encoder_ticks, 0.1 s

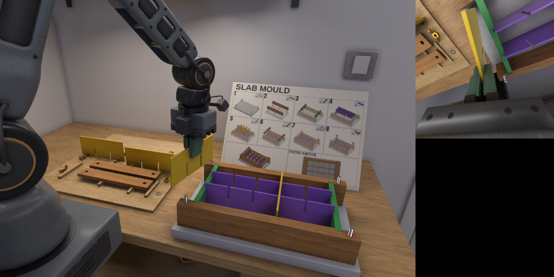R joints 31 14 123 1 44 -15, 377 -188 170, 0 1 -100, -29 -96 -1, 3. Torso joints 578. Base. Camera -201 -400 463, 88 27 -39, 30 -96 1
2401,2207,3442,2059,2544,1877,3,578,0,0,2048

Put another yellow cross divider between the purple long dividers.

2471,2256,3358,2050,2579,1705,0,578,0,0,2048
